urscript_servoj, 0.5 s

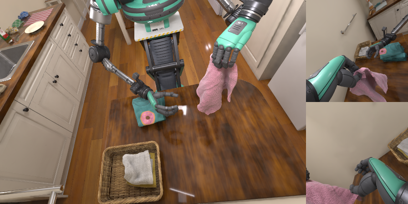R joints 18 32 -49 94 36 9 88, 495 24 1008, 18 98 1, 98 -18 1, 46, tips 15 17 124, 21 77 126, 4 78 126, -13 77 122, -28 79 110. L joints 36 33 -5 111 70 -99 -22, 462 199 1159, 5 -9 -99, -55 83 -10, 0, tips 19 -44 122, 21 -59 126, 3 -57 126, -13 -49 122, -27 -51 109. Torso joints 375. Base. Camera 853 16 1556, -56 -13 -82, 7 98 -20
servoj([0.3215, 0.5577, -0.8570, 1.6404, 0.6202, 0.1515, 1.5431]) # right
rq_move(133) # right
set_thumb([0.015, 0.017, 0.124]) # right
set_index([0.021, 0.077, 0.126]) # right
set_middle([0.004, 0.078, 0.126]) # right
set_ring([-0.013, 0.077, 0.122]) # right
set_little([-0.028, 0.079, 0.110]) # right
servoj([0.6267, 0.5807, -0.0796, 1.9290, 1.2240, -1.7363, -0.3857]) # left
rq_move(255) # left
set_thumb([0.019, -0.044, 0.122]) # left
set_index([0.021, -0.059, 0.126]) # left
set_middle([0.003, -0.057, 0.126]) # left
set_ring([-0.013, -0.049, 0.122]) # left
set_little([-0.027, -0.051, 0.109]) # left
set_torso([0.375])
set_base([0.000, 0.000, 0.0000])

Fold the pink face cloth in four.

servoj([0.5142, 0.5796, -1.0345, 1.5298, 0.6281, 0.2167, 1.6640]) # right
rq_move(135) # right
set_middle([0.004, 0.077, 0.126]) # right
servoj([0.7137, 0.6309, -0.1670, 1.7974, 1.4349, -1.7617, -0.6171]) # left
set_thumb([0.020, -0.073, 0.106]) # left
set_index([0.020, -0.035, 0.116]) # left
set_middle([0.004, -0.044, 0.120]) # left
set_ring([-0.013, -0.050, 0.122]) # left
